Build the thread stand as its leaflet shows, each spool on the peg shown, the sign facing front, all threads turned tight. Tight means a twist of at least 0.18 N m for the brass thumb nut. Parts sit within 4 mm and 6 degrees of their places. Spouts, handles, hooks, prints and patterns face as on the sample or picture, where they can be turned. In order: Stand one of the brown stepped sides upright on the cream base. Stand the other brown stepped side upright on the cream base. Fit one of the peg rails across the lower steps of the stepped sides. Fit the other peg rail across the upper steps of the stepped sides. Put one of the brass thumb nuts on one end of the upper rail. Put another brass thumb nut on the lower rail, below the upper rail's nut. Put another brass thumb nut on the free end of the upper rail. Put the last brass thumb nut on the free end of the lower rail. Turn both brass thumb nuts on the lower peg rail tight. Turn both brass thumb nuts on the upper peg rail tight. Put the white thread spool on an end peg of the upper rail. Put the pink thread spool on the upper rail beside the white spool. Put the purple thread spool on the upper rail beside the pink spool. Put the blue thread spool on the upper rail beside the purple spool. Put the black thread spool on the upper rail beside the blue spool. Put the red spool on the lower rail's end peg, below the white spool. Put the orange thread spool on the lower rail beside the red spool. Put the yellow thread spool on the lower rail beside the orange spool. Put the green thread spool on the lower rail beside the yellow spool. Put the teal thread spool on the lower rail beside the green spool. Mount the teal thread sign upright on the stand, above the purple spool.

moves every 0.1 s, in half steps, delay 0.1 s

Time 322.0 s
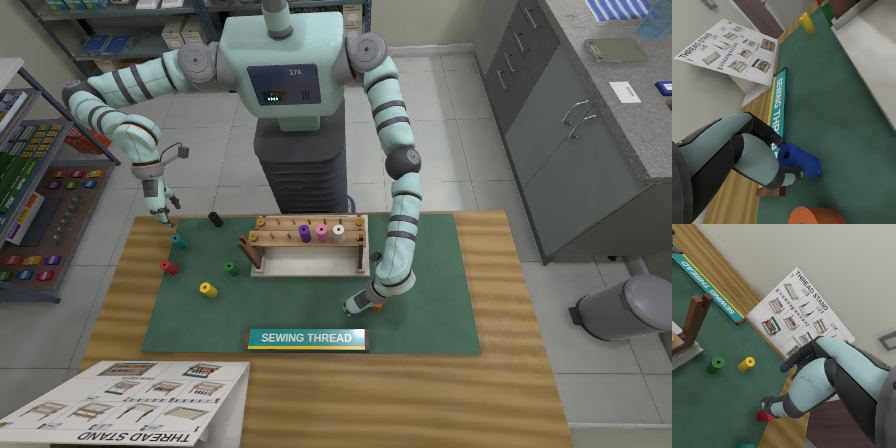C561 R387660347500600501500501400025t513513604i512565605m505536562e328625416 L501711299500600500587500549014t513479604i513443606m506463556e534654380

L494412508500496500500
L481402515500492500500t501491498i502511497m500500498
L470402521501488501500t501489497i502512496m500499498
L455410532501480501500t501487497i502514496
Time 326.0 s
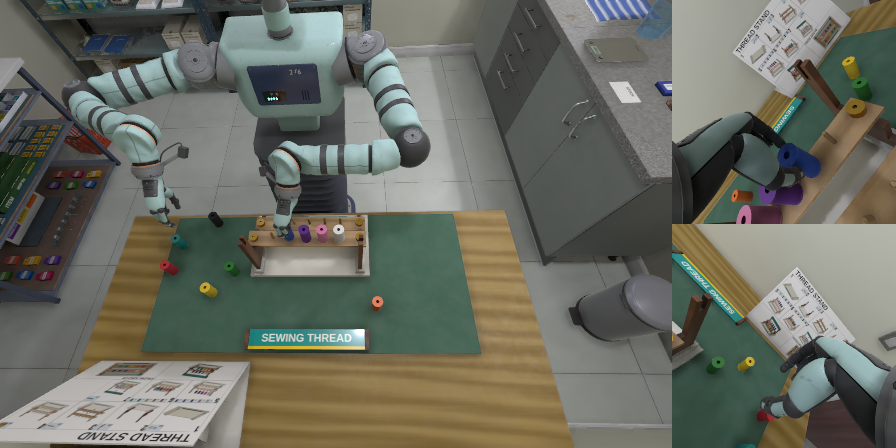C561 R387660347500600501500501400025t513513604i512565605m505536562e328625416 L455683347500600500518500598014t513480604i512443605m506462553e534634375

L503506503
L503508503
hold
hold
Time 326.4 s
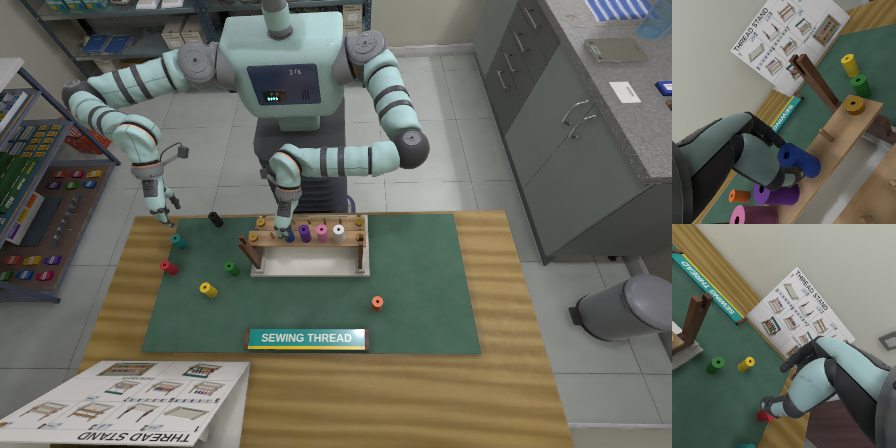C561 R387660347500600501500501400025t513513604i512565605m505536562e328625416 L455685347500600500518500598014t513480604i512443605m506462553e534636375

hold
Lt500496499i501504499
Lt499500500i500501500
L501494501t500501500i500499500
Lt500502500i500498500
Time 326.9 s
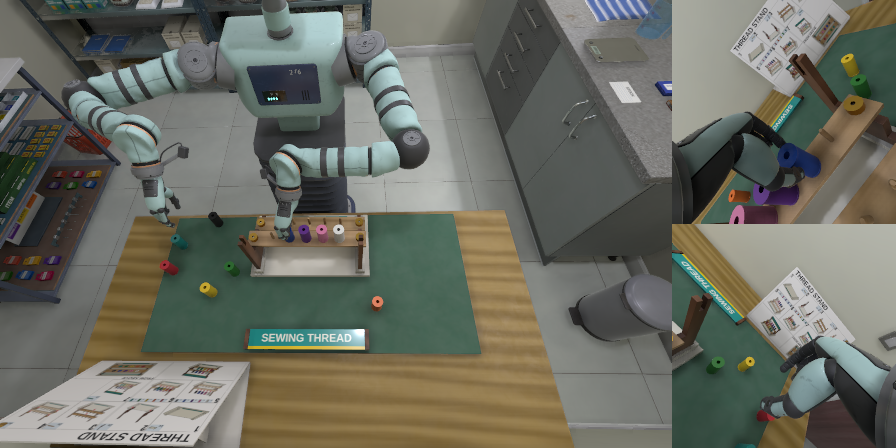C561 R387660347500600501500501400025t513513604i512565605m505536562e328625416 L455685347500600500518500598016t513481604i513443605m506462553e534636375

Lt500502500i500498500
Lt500503500i500497500
Lt500505500i500494500m500501504
Li500494500m500502506
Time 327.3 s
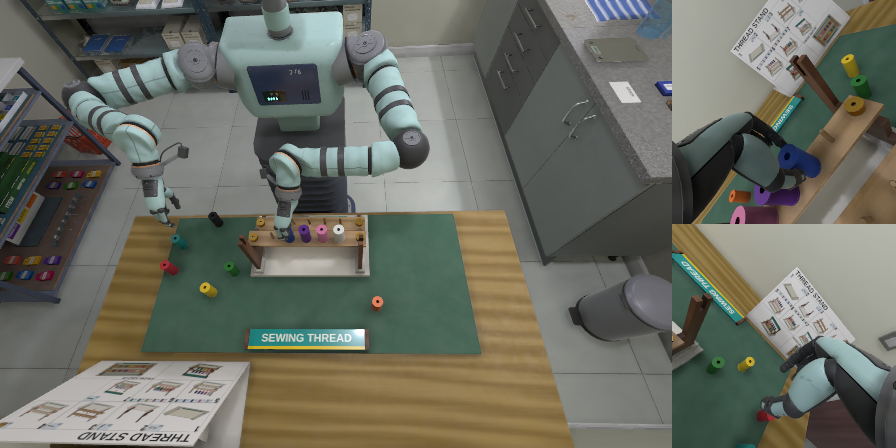C561 R387660347500600501500501400025t513513604i512565605m505536562e328625416 L455684347500600500518500598020t513483604i512440605m506462553e534636375

Lm500502506
R501498504499498501500t500498500i500503500 L503494503m500500505
R501512516499490501500t500494500i500507500 L504478504m499500504
R501528533500478500500i500506500 L510458504500498500500
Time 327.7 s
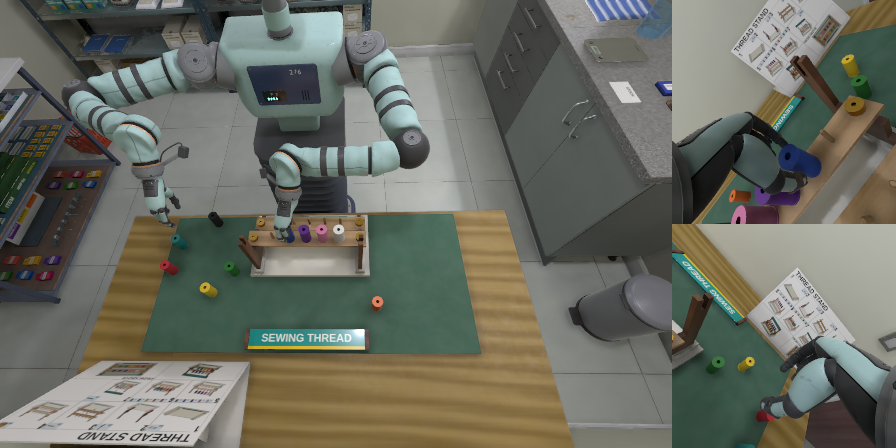C561 R387661348500600500502500400027t513512604i512566605m505536562e328625416 L455684347500600500518500598025t513487604i512435605m506464560e534636375

R497544549500464500500 L530442502
R496558562500454500500 L552434503500496500500m500500501
R497568569500448500500 L578442503500494500500
R497572572500446500500 L599460502500492500500
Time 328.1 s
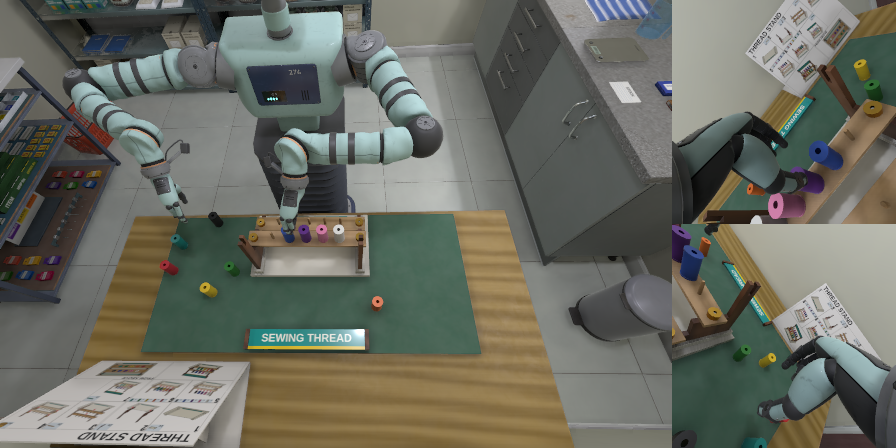C561 R386673359500600500531500405034t513507604i512571605m505536562e324625428 L463671347500600500516500599025t513487604i512435605m505464562e540628376

R498576568501446499500 L609474501500492500500
R499580562501452499500 L609480501500492500500
R499578548500464500500 L609482501501492499500
R498572532500474500500 L606480501501492499500
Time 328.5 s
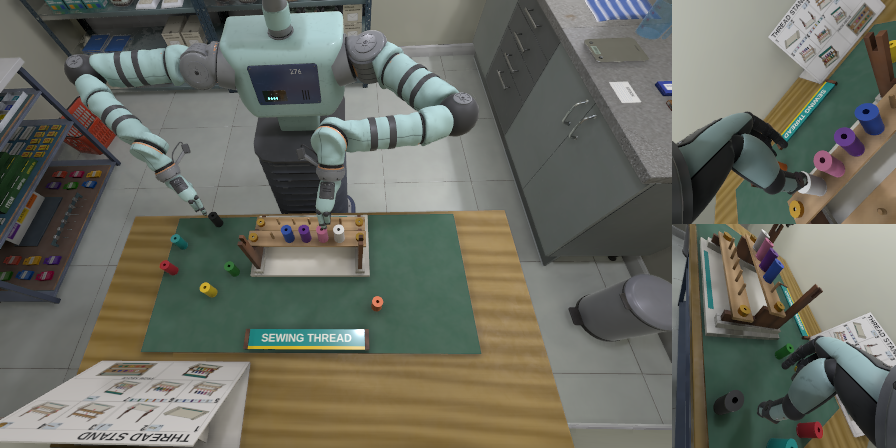C561 R385691373500600500564500423034t513507604i512571605m505536562e321623439 L486666347499600500510500599025t513487604i512435605m505464562e560623387

R500554517500486500500 L606480501499492499500
R500536508 L605482502499492499500
R501518504 L598482504501492499500
L586484503501492499500
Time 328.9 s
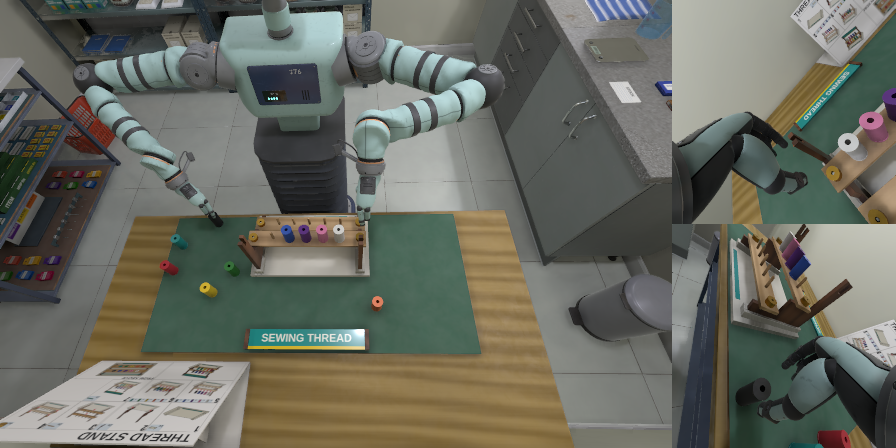C561 R385702376500600500570500429034t513507604i512571605m505536562e321630440 L509662347500600499504501600025t513487604i512434605m505464562e576619404

L566488500500494500500
L545490501500496500500
L524494502
hold
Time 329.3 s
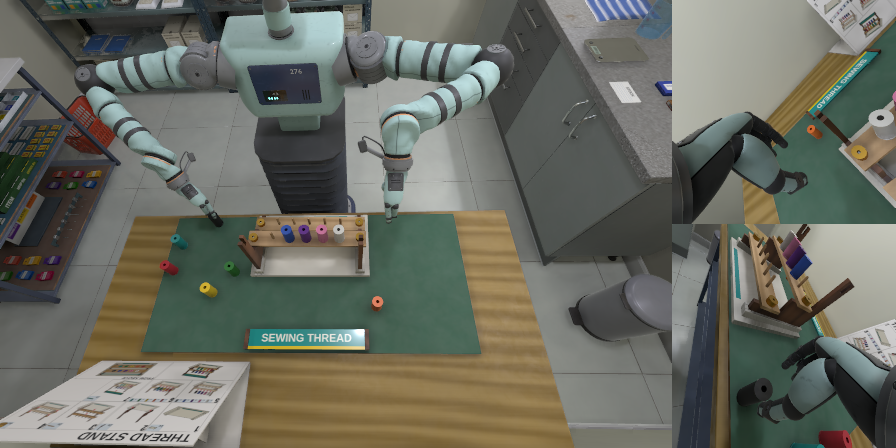C561 R385702376500600500570500429034t513507604i512571605m505536562e321631440 L522660347499600500500500600025t513487604i512434605m505464562e582615415

hold
L499496501
hold
hold
R501518501500498500500t500507500i500494500
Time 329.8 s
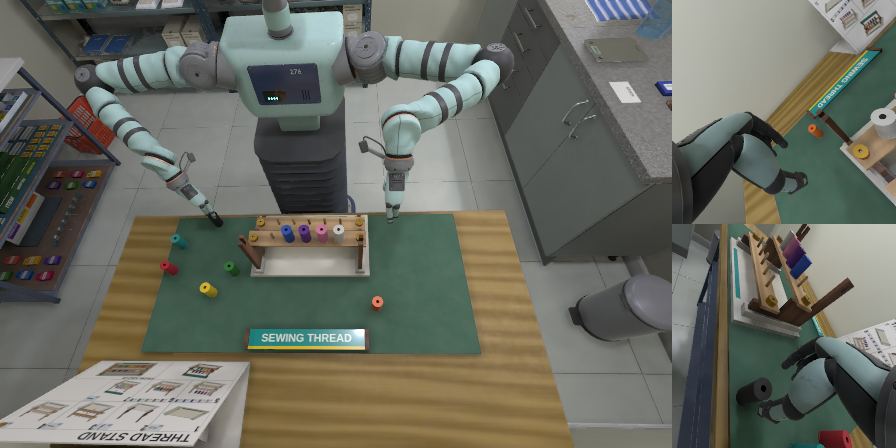C561 R385702376500600500570500429034t513507604i512571605m505536562e321631440 L523660347500600500500500600025t513487604i512434605m505464562e582615416

R501538501t500512500i500488500
R501540501t500513500i500488500
R499534501t500511500i500488500
R499522501t500508500i500495500
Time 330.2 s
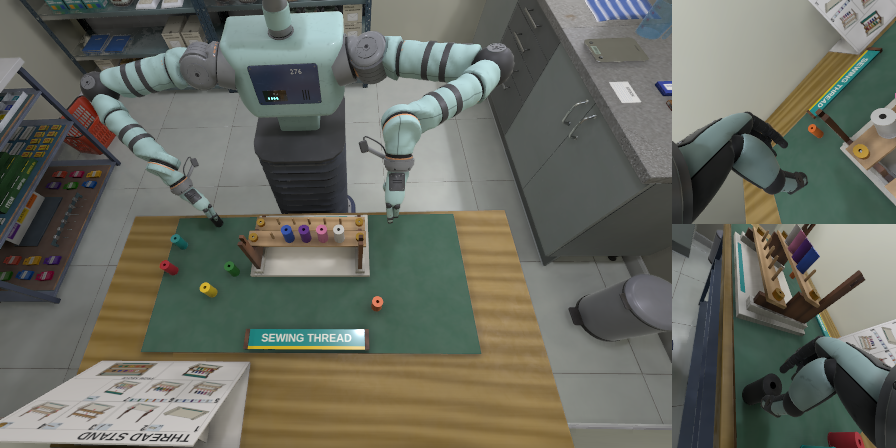C561 R386709376500600500571500429020t513516604i512562605m505536562e321637440 L523660347500600500500500600025t513487604i512434605m505464562e582615416

R501510501t500502500i500495500
Rt500504499i501494499
R500500503t501510497i502486496m500500498
Rt502517495i503482494m500500497
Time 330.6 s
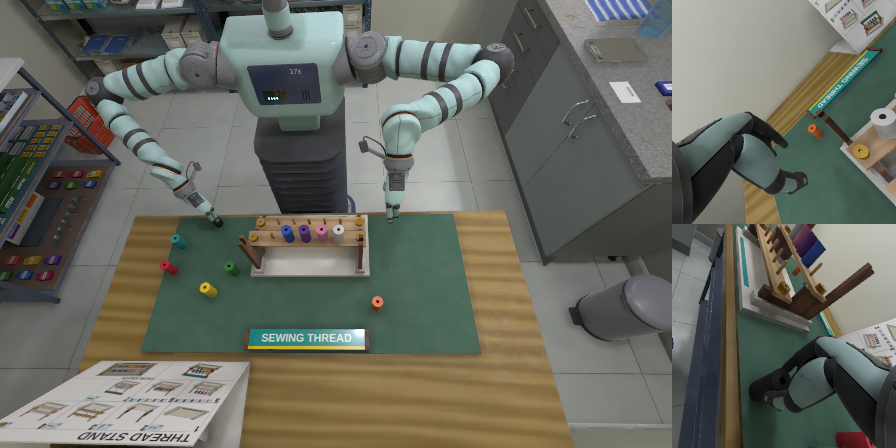C561 R386712376500600500571500429014t512520605i512557606m505536562e322640440 L523660347500600500500500600025t513487604i512434605m505464562e582615416

Rt502517495
Rt502519494i503482494m500500497
hold
Rm500500497
hold
R506490500499502501500
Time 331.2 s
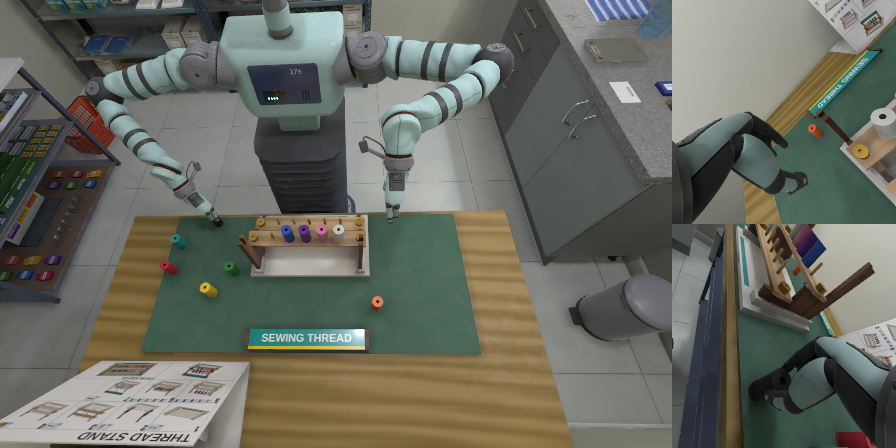C561 R385713376500600500571500429012t513521604i513556605m505536557e322640440 L523660347500600500500500600025t513487604i512434605m505464562e582615416

R513474499500504500500m500500498
R528458495499508499500
R546448490500512500500
R561444486500518500500i503481494m500501498
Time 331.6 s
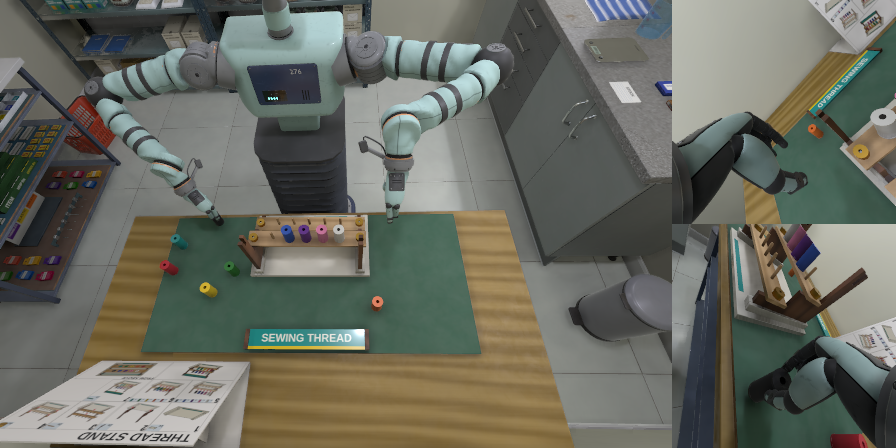C561 R389708375500600500568500427012t513521604i513556605m506536555e322640439 L523660347500600500500500600025t513487604i512434605m505464562e582615416

R573440480500520500500
R578438478500522500500
R578440475499522499500
R577442471499522499500
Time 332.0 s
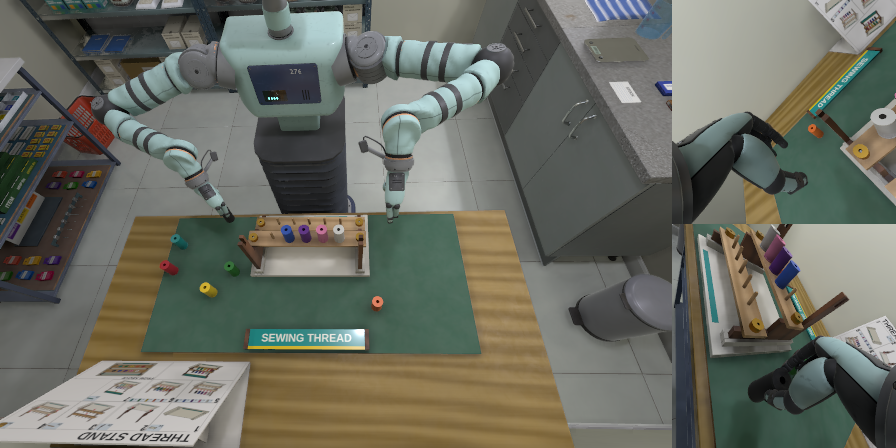C561 R404695371500600500557500418013t513521604i513556605m506537553e326648426 L523660347500600500500500600025t513487604i512434605m505464562e582615416

R576442469500524500500
R574444465500524500500
R574446459500524500500
R572448456500524500500
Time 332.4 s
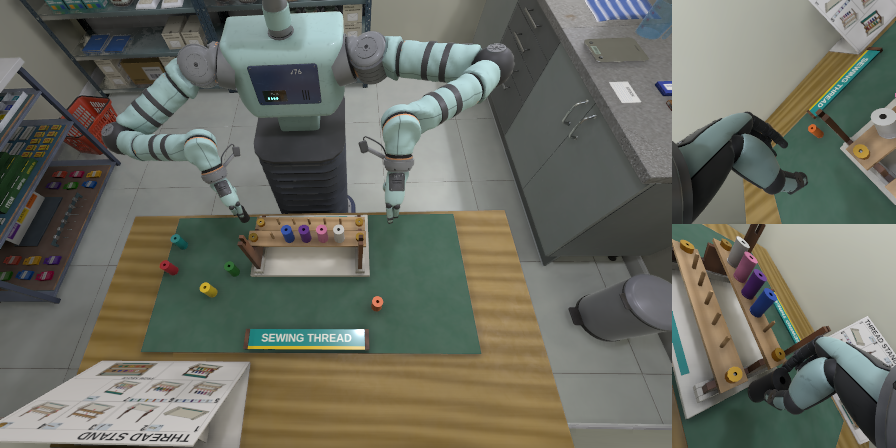C561 R421683363500600500542500409013t513521604i513556605m506537553e340651404 L523660347500600500500500600025t513487604i512434605m505464562e582615416

R569450453499522499500
R565458455499522499500
R556470460499520499500
R540486470499514499500
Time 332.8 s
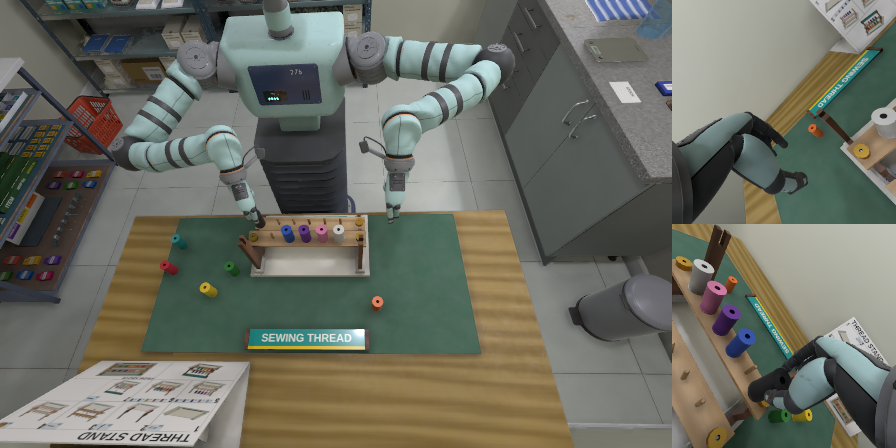C561 R437673352500600501525501403013t513521604i513556605m506537553e358645386 L523660347500600500500500600025t513487604i512434605m505464562e582615416

R522504485500508500500
R507510496
R500506500
R497500503499500499500
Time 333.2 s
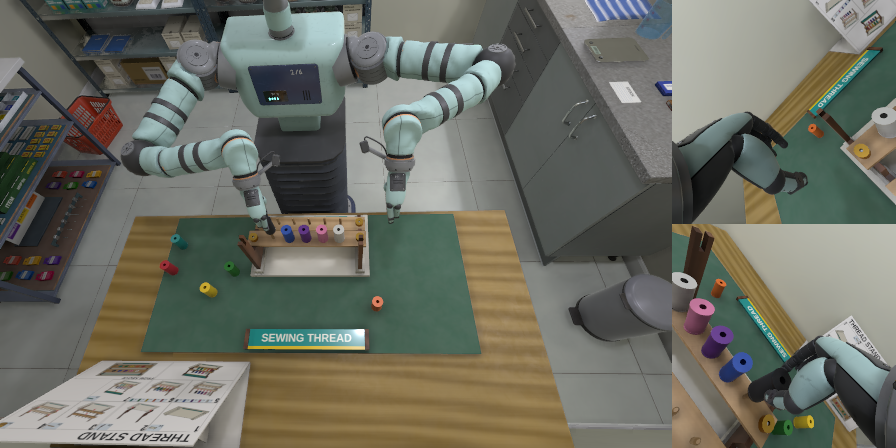C561 R443673348500600501518501402013t513521604i513556605m506537553e366644381 L523660347500600500500500600025t513487604i512434605m505464562e583615416

R497498503
hold
hold
R496502501
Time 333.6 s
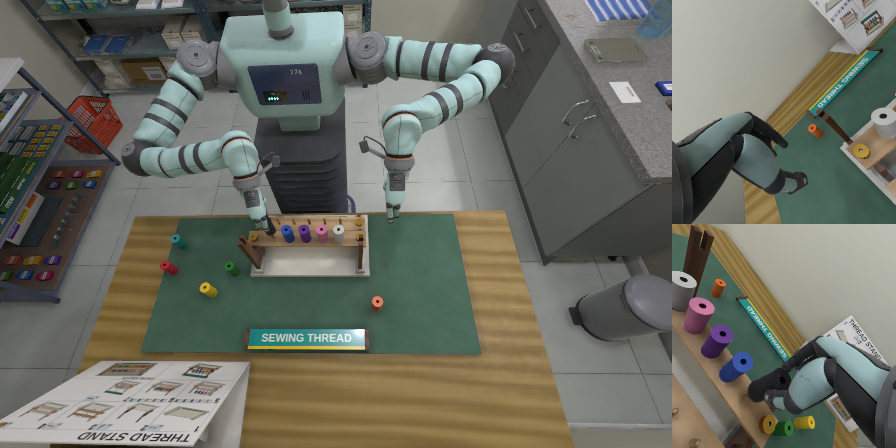C561 R443674347500600500518500402013t513521604i513556605m506537553e366644381 L523660347500600500500500600025t513487604i512434605m505464562e583615416

R494504500
R496506501e503514503
R497506503
R497506503t503518495
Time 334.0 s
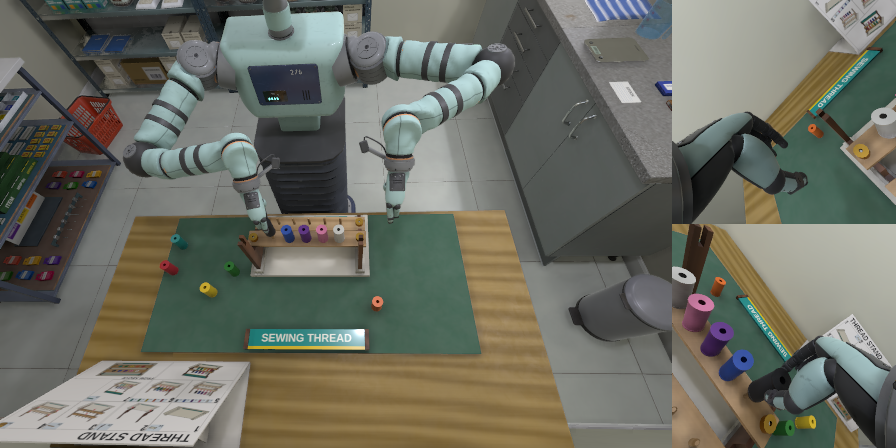C561 R442675347500600500518500402013t513521604i513556605m506537553e365646382 L523660347500600500500500600025t513487604i512434605m505464562e583615416

R499508501
R499508501
R497508503
R497508503
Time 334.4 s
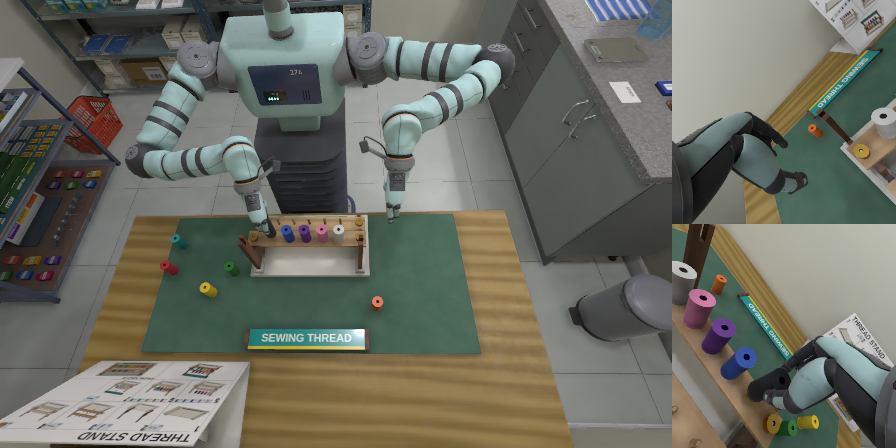C561 R442678347500600500518500402013t514521604i513556605m506537553e365648382 L523660347500600500500500600025t513487604i512434605m505464562e583615416

R500508503
R500506503
R499506501
R497508503
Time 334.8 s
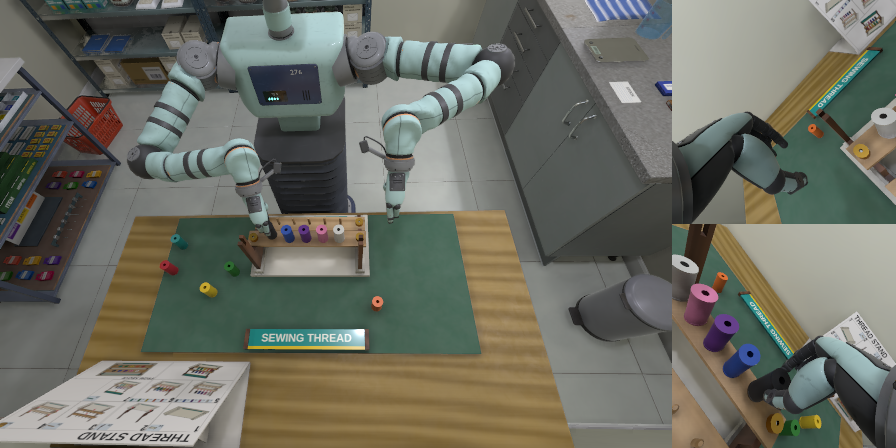C561 R442680347500600500518500402013t514521604i513556605m506537553e365650383 L523660347500600500500500600025t513487604i512434605m505464562e583615416

R497508503
R499506501
R499508501
R498508504
